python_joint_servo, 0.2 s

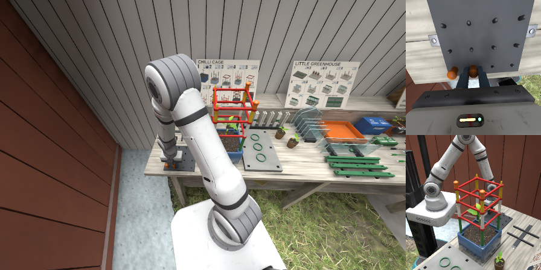R joints -24 33 129 0 19 44, 426 160 30, -1 0 -100, -35 -94 1, 20. Torso joints 465. Base. Head -18 48. Camera -1 126 735, 64 -21 -74, -31 -95 0
arm.servo_j([-0.412, 0.568, 2.249, -0.004, 0.332, 0.769])
arm.gripper.move(0.020)
torso.move(0.465)
base.move(0.000, 0.000, 0.000)
head.move(-0.313, 0.837)

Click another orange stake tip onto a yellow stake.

arm.servo_j([-0.412, 0.532, 2.253, -0.003, 0.364, 0.769])
arm.gripper.move(0.000)
head.move(-0.311, 0.837)
